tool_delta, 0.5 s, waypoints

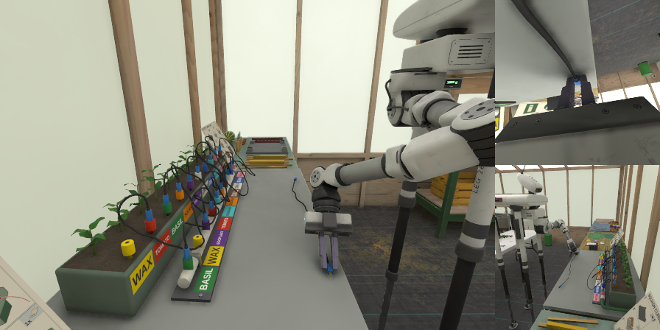R 186 397 492, -12 71 -70, 98 0 -17, 13. Base. Camera 413, -1 28 96, 100 2 0

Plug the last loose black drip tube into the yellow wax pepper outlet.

R482494484496509496488 B500500500
